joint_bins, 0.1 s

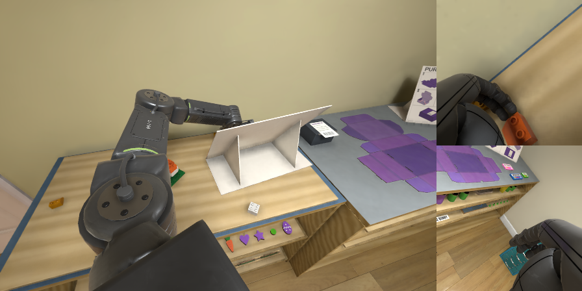R joints -10 123 19 108 103 -53 32, 503 -349 337, 0 0 -100, 100 0 0, 81, tips 13 -10 103, 18 89 104, 3 90 105, -11 90 102, -24 88 86. L joints 84 72 -108 80 59 -58 93, 517 549 34, 5 -14 -99, -38 -92 11, 41, tips 13 -13 104, 20 -66 105, 5 -66 105, -8 -34 55, -18 -33 50. Torso joints 674. Base. Head 55 42. Camera 101 69 571, 43 61 -67, 82 -58 0

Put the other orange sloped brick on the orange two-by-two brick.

128 128 128 128 128 128 128 255 128 128 128 128 128 128 128 128 128 128 128 128 128 128 128 128 128 128 128 128 129 128 125 128 126 128 128 129 128 128 130 127 128 128 128 128 128 128 128 128 128 128 128 128
